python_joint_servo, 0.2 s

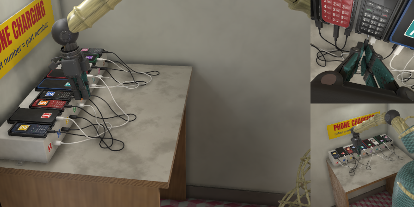R joints 119 15 12 65 -20 -62 23, 924 -318 107, -10 2 -99, -32 -95 1, 8. Torso joints 637. Base. Camera 825 929 802, -11 -85 -52, -99 15 -4
arm.servo_j([2.072, 0.261, 0.216, 1.131, -0.346, -1.084, 0.403])
arm.gripper.move(0.008)
torso.move(0.637)
base.move(0.000, 0.000, 0.000)

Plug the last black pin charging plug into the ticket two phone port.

arm.servo_j([2.057, 0.260, 0.219, 1.102, -0.343, -1.099, 0.395])
arm.gripper.move(0.000)
